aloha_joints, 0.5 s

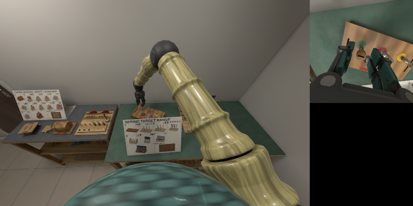R joints 110 -15 14 69 -12 -41 54, 860 75 931, 0 0 -100, -44 -90 0, 42. Torso joints 813. Base. Camera 132 -6 1664, 70 -5 -71, -8 -100 0
[1.923, -0.263, 0.240, 1.204, -0.207, -0.721, 0.935, 0.38, 0.813, 0.000, 0.000, 0.000]

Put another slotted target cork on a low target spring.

[2.025, -0.162, 0.258, 1.311, -0.246, -0.727, 0.838, 0.38, 0.815, 0.000, 0.000, 0.000]
